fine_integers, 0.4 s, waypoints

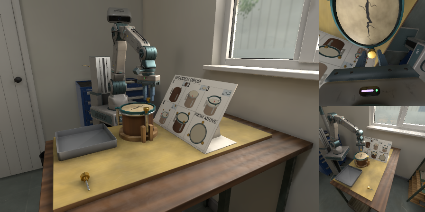R 507 -133 1037, 0 0 -100, -99 -17 0, 33. Base. Camera 1157 -791 1252, -63 72 -27, 75 66 0
50729,-13262,103677,24025,-20223,15,3259,0,0,0

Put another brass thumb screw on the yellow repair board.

50689,-13324,103665,23665,-20641,13,3436,3,-1,-2
